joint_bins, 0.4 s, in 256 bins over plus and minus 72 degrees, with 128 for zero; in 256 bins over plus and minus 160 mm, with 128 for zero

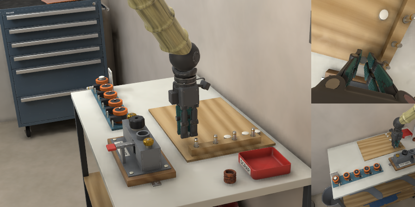R joints 112 29 25 90 -60 -40 37, 793 -305 56, 0 0 -100, -4 -100 0, 18. Torso joints 810. Camera 311 -1546 686, 28 88 -38, 95 -32 -6

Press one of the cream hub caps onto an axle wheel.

130 118 130 135 126 130 143 0 128
